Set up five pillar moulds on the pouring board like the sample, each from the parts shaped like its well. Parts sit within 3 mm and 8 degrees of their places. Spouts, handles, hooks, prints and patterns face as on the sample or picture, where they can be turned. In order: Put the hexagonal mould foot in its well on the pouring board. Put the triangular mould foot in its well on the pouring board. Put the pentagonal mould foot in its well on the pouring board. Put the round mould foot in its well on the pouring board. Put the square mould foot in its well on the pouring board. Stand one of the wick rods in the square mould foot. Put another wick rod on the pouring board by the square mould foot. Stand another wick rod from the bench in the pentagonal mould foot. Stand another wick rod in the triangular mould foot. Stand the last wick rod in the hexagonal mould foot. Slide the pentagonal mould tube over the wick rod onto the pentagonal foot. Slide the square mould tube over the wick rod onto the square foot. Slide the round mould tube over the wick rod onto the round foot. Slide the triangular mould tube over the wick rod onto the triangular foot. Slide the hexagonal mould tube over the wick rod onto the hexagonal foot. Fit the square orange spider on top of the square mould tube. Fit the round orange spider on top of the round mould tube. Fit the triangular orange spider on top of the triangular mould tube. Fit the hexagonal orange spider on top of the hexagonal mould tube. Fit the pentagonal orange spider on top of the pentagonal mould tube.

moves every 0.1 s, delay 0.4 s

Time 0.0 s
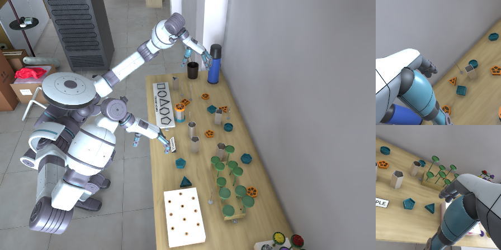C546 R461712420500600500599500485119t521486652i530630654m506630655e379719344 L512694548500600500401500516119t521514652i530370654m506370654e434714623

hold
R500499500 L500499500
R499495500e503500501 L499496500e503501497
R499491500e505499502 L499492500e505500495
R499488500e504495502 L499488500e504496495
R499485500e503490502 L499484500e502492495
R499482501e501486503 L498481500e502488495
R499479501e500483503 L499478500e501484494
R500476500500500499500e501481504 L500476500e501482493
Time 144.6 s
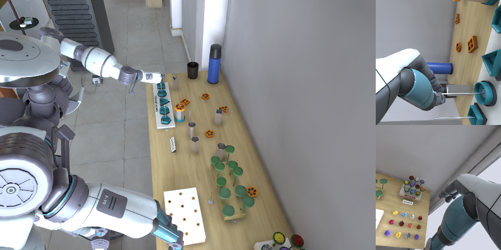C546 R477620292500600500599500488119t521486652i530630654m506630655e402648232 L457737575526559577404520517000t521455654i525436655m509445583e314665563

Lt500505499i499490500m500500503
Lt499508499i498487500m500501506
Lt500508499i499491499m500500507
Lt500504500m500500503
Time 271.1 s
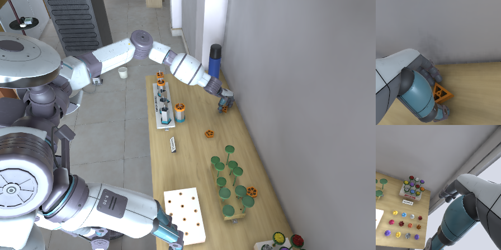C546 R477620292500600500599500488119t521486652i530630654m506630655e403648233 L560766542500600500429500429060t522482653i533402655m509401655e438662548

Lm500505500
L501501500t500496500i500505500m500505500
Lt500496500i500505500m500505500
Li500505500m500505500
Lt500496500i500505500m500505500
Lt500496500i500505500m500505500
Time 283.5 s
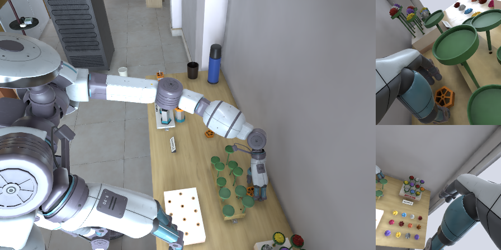C546 R477620292500600500599500488119t521486652i530630654m506630655e403648233 L577761394500600500479500598068t521486653i534398655m509398655e479681472

L500507500
L500507500
L500506500
L500506501
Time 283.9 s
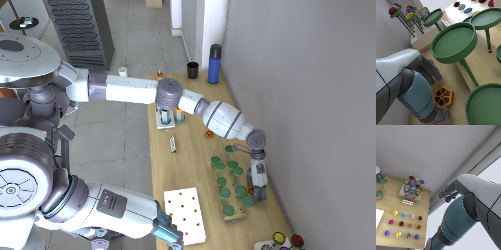C546 R477620292500600500599500488119t521486652i530630654m506630655e403648233 L577762394500600500479500598068t521486653i534398655m509398655e479682471

L500506500
L500504500
hold
hold
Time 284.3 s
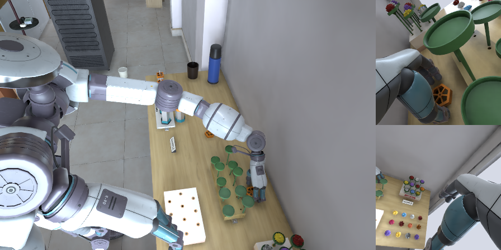C546 R477620292500600500599500488119t521486652i530630654m506630655e403648233 L577765394500600500479500598068t521486653i534398655m509398655e479683470

hold
L500501501t500497500i500501500m500502500
L500502501t500494500i500505500m500505500
Lm500505500
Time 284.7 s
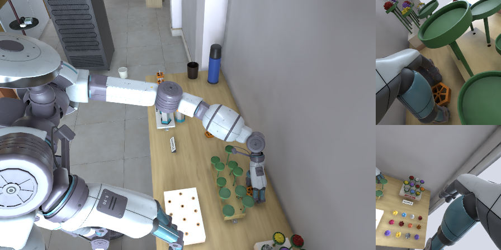C546 R477620292500600500599500488119t521486652i530630654m506630655e403648233 L577766394500600500479500598068t521486653i534398655m509398655e479684470

Lt500495500i500505500m500505500
Lt500496500i500505500m500505500
Li500505500m500505500
Lt500496500i500506500m500505500
L501500500t500496500i500506500m500505500
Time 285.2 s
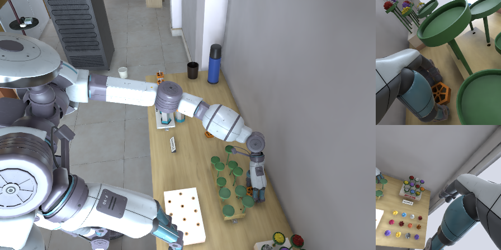C546 R477620292500600500599500488119t521486652i530630654m506630655e403648233 L577766395500600500479500598059t521481653i534402655m509402655e478685470

L501492500t500496500i500506500m500505500
L500482500t500501500i500501500m500501500
L500467500t500494499i500502499m500502499e503478513
L500457500t501488498i499505498m500504498e504472514
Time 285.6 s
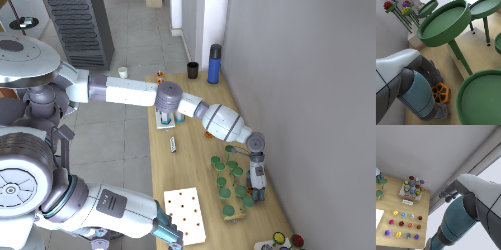C546 R477620292500600500599500488119t521486652i530630654m506630655e403648233 L577766395500600500479500598050t522478653i534408655m509408655e478685470

L500449500t501484498i499507499m500506498e503470514
L499447500t501486498e502471512
L500445499t501486498i499508499m500507498e502469509
L499446501e500469510
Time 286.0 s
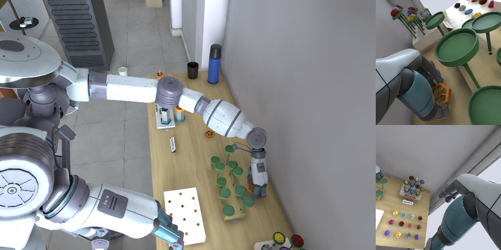C546 R477620292500600500599500488119t521486652i530630654m506630655e403648233 L577757395500600500479500598048t521478653i534410655m509410655e479680473

L493450507500498500500e497470522
L487452516500495500500e493470535
L479464528500491501500e486473550
L472476536499489501500e479476560
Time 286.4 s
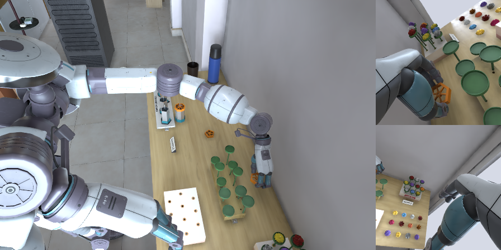C546 R477620292500600500599500488119t521486652i530630654m506630655e403648233 L577734395500600500479500598046t522477653i534410655m509410654e480667478

L467489542499488500500e473478564
L466495543499487500500
L465501543499487501500
L465504542500487501500e467485550
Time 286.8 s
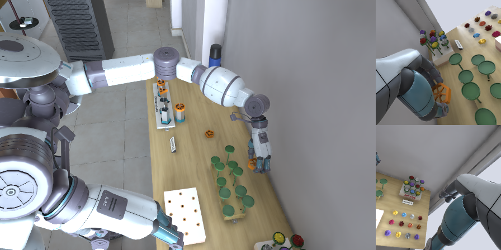C546 R477620291500600500599500488119t521486652i530630654m506630655e403648232 L570717403500600501470499595046t522477653i533410655m509410654e477654492

L466503542500487501500e466483546
L466501542500487501500e464483543
L465504543500487501500e462487541
L466501543500487500500e461488538
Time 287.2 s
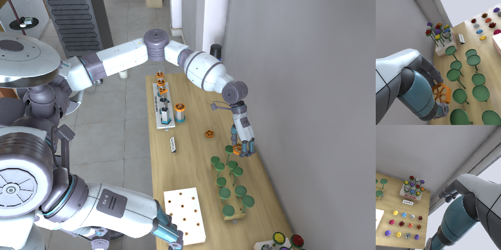C546 R477620292500600500599500488119t521486652i530630654m506630655e402648233 L556715421501600500453500588046t522477653i533410655m509410654e465646518

L466503543500487501500e460489535
L466504542500487501500e459492533
L467501542500487501500e457495532
L465505542500487501500e456502531
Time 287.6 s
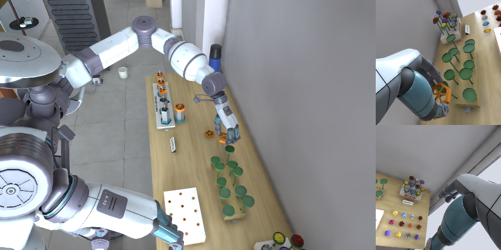C546 R477620292500600500599500488119t521486652i530630654m506630655e403648233 L542716439501600500436501577046t522477653i533410655m509410654e449639537

L466503542500487500500e453503530
L466502542500487501500e451504528
L465502543500487501500e450506525
L466502543501487501500
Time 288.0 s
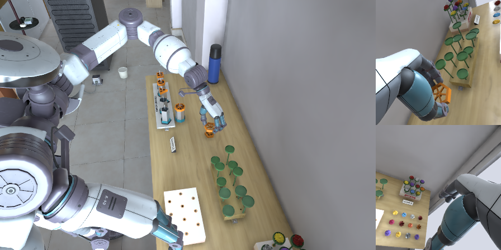C546 R477620292500600500599500488119t521486652i530630654m506630655e402648232 L527718457500600500422500563046t522477653i533410655m509410654e431636552

L465504542501487501500
L467503542500487501500
L466503542500487501500
L466503542501487500500
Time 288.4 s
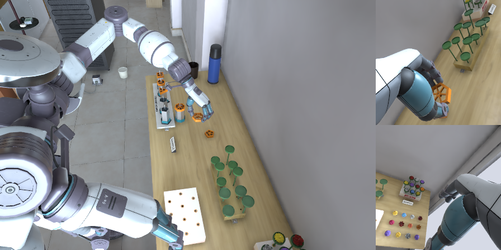C546 R477620292500600500599500488119t521486652i530630654m506630655e402648232 L512718475501600499412501547046t522477653i533410655m509410654e410638564

L466503542501487500500
L466503542500487501500
L466503542500487501500
L466503542501487501500
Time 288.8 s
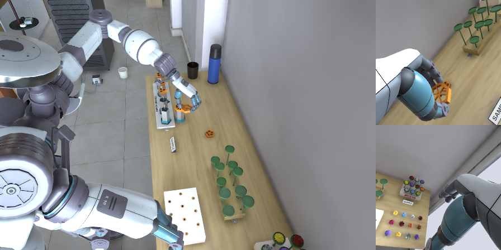C546 R477620292500600500599500488119t521486652i530630654m506630655e402648232 L498720493500600499404501529046t522477653i533410655m509410654e386645572

L466504542501487501500
L467505542500487500500e446523492
L468507539500488500500e449525490
L471511535500489501500
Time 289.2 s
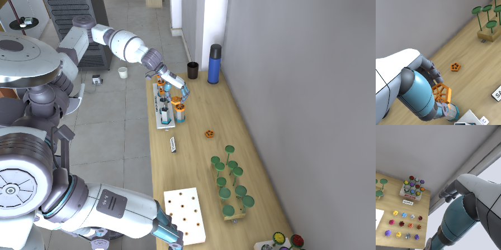C546 R477620292500600500599500488119t521486652i530630654m506630655e402648232 L483721511501600500400501510046t522477653i533410655m509410654e362654574

L480513526501492501500
L487517516501495501500
L496511507
hold
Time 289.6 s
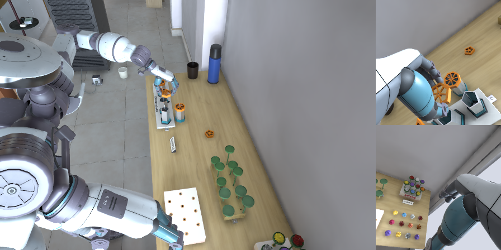C546 R477620292500600500599500488119t521486652i530630654m506630655e403648233 L469723528501600500400501491046t522477653i533410655m509410654e338663572

L500500499500500500500
hold
L500500500
L501501500
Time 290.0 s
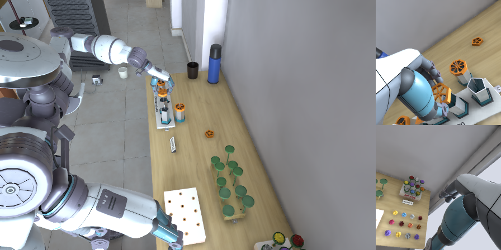C546 R477620292500600500599500488119t521486652i530630654m506630655e403648233 L464728534500600500401500485046t522477653i533410655m509410654e329667569

L501502499500501500500
L501503499
L500504500
L500506500
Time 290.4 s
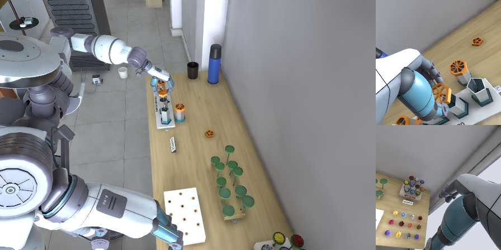C546 R477620292500600500599500488119t521486652i530630654m506630655e403648233 L464728534500600500401500485046t522477653i533410655m509410654e329666569

L500509500
L500513500
L500516500
L500517500e502502500
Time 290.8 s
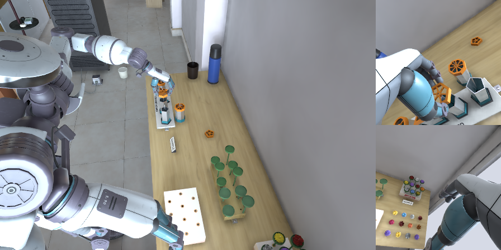C546 R477620292500600500599500488119t521486652i530630654m506630655e403648233 L465730534500600500401500486046t522477653i533410655m509410654e330666569

L500517500
L500513500500500500500
L500509500
L500505500
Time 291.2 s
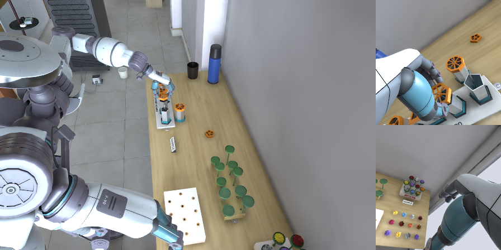C546 R477620292500600500599500488119t521486652i530630654m506630655e403648233 L465736534500600500401500486046t522477653i533410655m509410654e331666570

hold
hold
hold
L500501500t500493499i500504499m500503499
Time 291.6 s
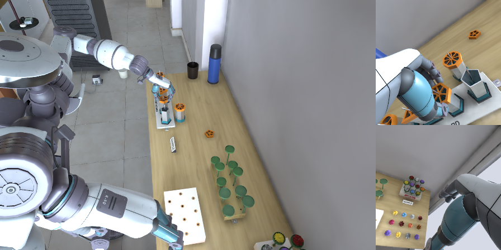C546 R477620292500600500599500488119t521486652i530630654m506630655e403648233 L465741534500600500401500486046t522477653i533410655m509410654e332666570

Lt500499500i500501500m500501500
Lt500501500i500499500m500499500
hold
Lt500501500i500499500m500499500
L500499501i500498500m500499500
L500490501t500505500i500494500m500494500
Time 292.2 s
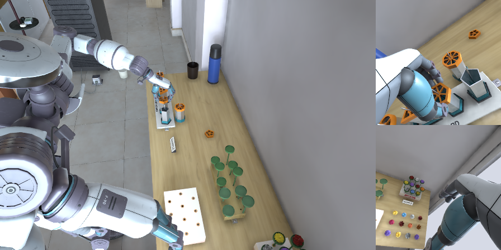C546 R477620292500600500599500488119t521486652i530630654m506630655e403648233 L465741534500600500401500486048t521478653i534410655m509410654e332666570

L500479500t500501500i500497500m500497500
L501467499t500503500i500496500m500495500
L505461496500499500500t500503500i500496500m500496500
L518470487500497500500t500502500m500496500
L532485478500496501500
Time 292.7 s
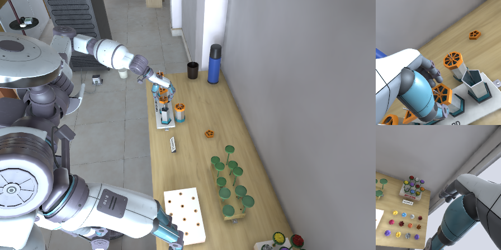C546 R477620292500600500599500488119t521486652i530630654m506630655e403648233 L465738534500600500401500486055t521481653i534405655m509405654e331666570

L541502474500495501500
L543513472500494500500
L541519472500494500500
L540520473500495500500t500501500i500499500m500499500e568481500
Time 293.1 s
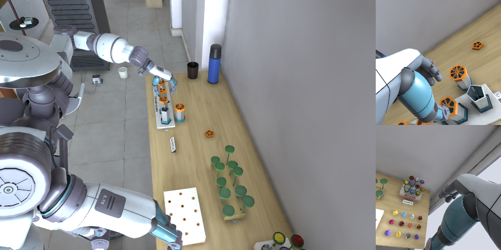C546 R477620292500600500599500488119t521486652i530630654m506630655e403648233 L469725530500600500401500483062t521483653i534401655m509401654e334664571

L539520473500495499500t500503500i500497500m500497500e568483495
L539520473501495499500t500501500i500500499m499500500
L539522473501495499500i500501500m500501500
L540521473500494499500t500499500
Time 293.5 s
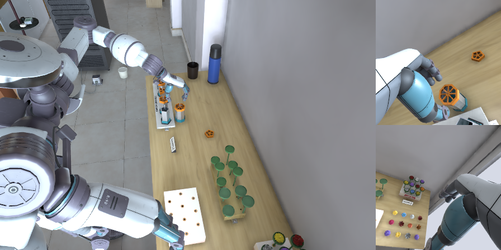C546 R478620292500600500599500488119t521486652i530630654m506630655e403648233 L487731519499600499403499475062t521483653i534401655m509400654e362655574

L540521473500494500500e561497482
L539521473500495500500e560499478
L539521473500495499500e557503475
L538523474500495499500e552508474
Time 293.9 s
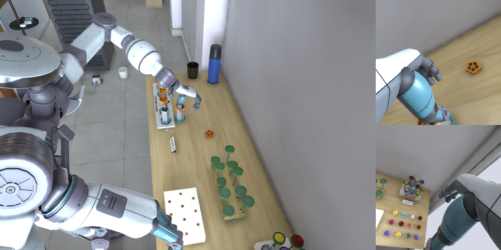C546 R477620292500600500599500488119t521486652i530630654m506630655e403648233 L504739507500600500405500468064t521485653i534400654m509400654e390649571

L536524476500495499500e547510474
L530526480500496499500
L520525486501497499500
L512519492
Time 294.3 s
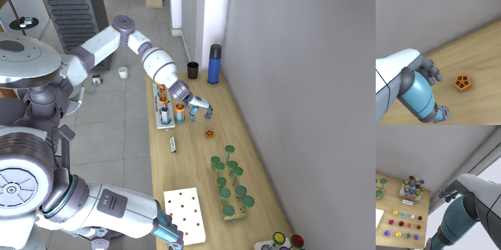C546 R477620292500600500599500488119t521486652i530630654m506630655e403648233 L521749496499600500408499460063t521484653i534401655m509400654e416649562

L504511497
hold
hold
hold
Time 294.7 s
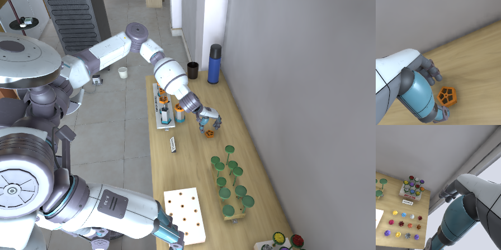C546 R478620292500600500599500488119t521486652i530630654m506630655e403648233 L532759488500600500411500455063t521484653i534401655m509400654e433654552

L500506500
L501512500499499501500
L500514500e504504497
L500512500500500500500
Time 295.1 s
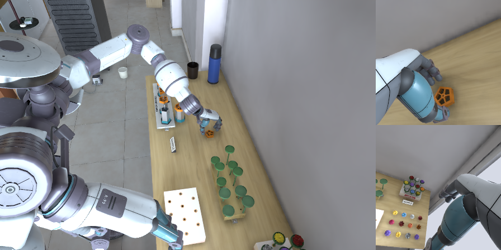C546 R477620292500600500599500488119t521486652i530630654m506630655e403648233 L532761488500600500411501455063t521484653i534401655m509400654e434656551

L500507500
hold
hold
hold
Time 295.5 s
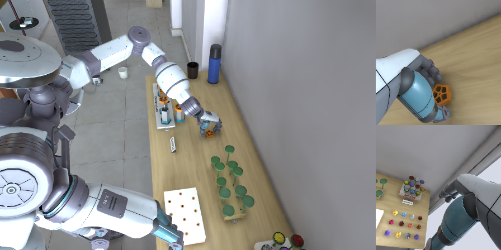C546 R477620292500600500599500488119t521486652i530630654m506630655e403648233 L533765488500600500411499454063t521484653i534401655m509400654e436658550

L500501501t500498500i500502500m500502500
Lt500495500i500505500m500505500
Li500505500m500505500
L500501500t500495500i500505500m500505500
Lt500496500i500506500m500505500
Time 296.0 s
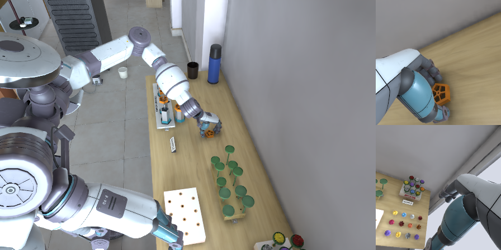C546 R477620292500600500599500488119t521486652i530630654m506630655e403648233 L533766488500600500411500455063t521484653i534401655m509400654e436659550

Lt500496500i500506500m500505500
Lt500496500i500506500m500505500
L500499500t500496500i500506500m500505500
L499492501t500495500i500506500m500505500
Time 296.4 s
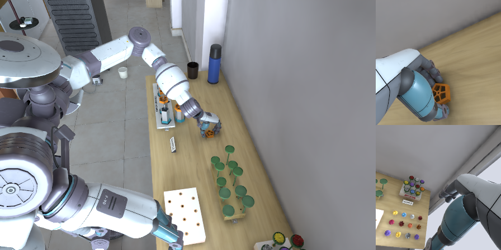C546 R477620292500600500599500488119t521486652i530630654m506630655e403648233 L533767488500600500411500455053t521480653i534406655m509406654e436659550

L496482502t500501500i500501500m500501500
L487473505500502500500t501494499i499503499m500501499e483484512
L475468509500504500500t501488498i499505498m500504498e472482519
L465466514500505500500t501484497i499507498m500506498e460483525
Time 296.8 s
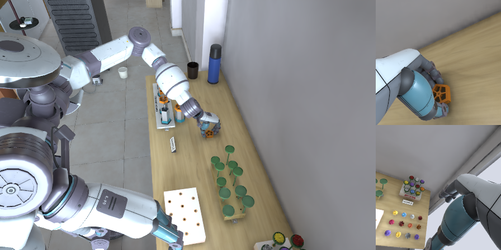C546 R477620292500600500599500488119t521486652i530630654m506630655e403648233 L532766488500600500411500455044t521477653i534413655m509412655e436659550

L458470516500506501500e453487527
L457469517500506500500i499508499m499507499e447488527
L455472517500506501500t501486498e446492524
L456472517500506501500e441496523
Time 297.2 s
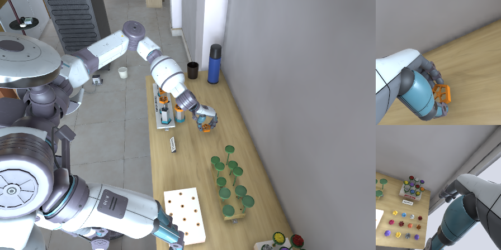C546 R478620291500600500599500488119t521486652i530630654m506630655e403648233 L526754491500600500409500458041t521475653i534414654m509413654e429653555

L456473517499506501500e437499521
L456471518499506500500e434502517
L454474517500507501500e433506514
L455473518500507501500
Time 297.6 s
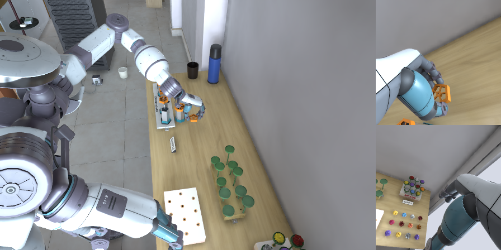C546 R477620292500600500599500488119t521486652i530630654m506630655e403648233 L507742498501600500406501466040t521475653i534414655m508414655e407649566

L455477518500506501500
L456482518500506501500
L458492516500506501500
L470505511500504501500
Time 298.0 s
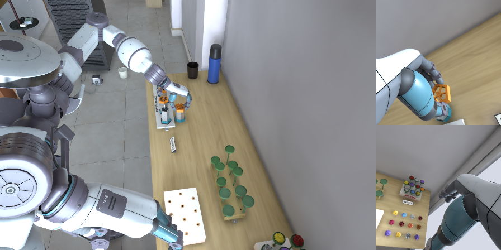C546 R477620292500600500599500488119t521486652i530630654m506630655e403648232 L488730505501600500403501475040t521475653i534414655m508414655e380650573

L484515506500502501500
L495513502
L500506501
hold
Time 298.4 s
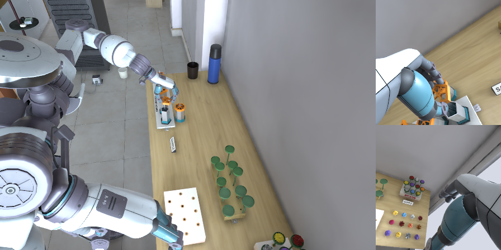C546 R477620292500600500599500488119t521486652i530630654m506630655e403648233 L470724512501600500401501484040t521475653i534414655m508414655e351658574

hold
hold
hold
L501501500500500499500
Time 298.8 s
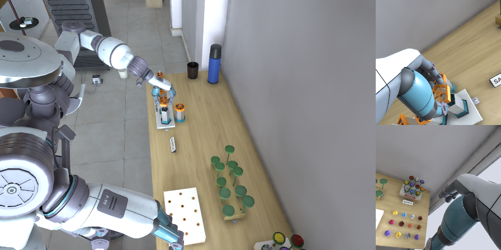C546 R478620292500600500599500488119t521486652i530630654m506630655e403648233 L468729513500600500401500485040t521475653i534414655m508414655e345660573

L501502500
L501503500500500499500
L500503500
L500506500
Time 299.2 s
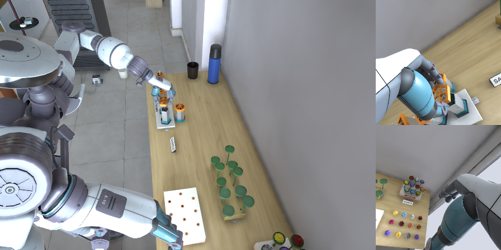C546 R477620292500600500599500488119t521486652i530630654m506630655e403648233 L468728513500600500401500485040t521475653i534414655m508414655e345660573

L500509500
L500513500
L500516500
L500517500
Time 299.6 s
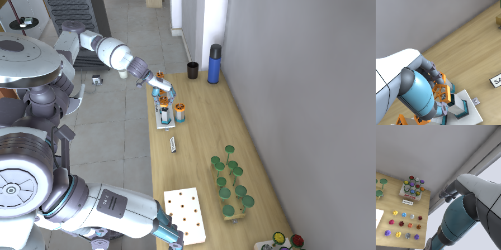C546 R477620292500600500599500488119t521486652i530630654m506630655e403648233 L468730513501600500401501485040t521475653i534414655m508414655e345660573

L500516500
L500513500
L500510500
L500506500
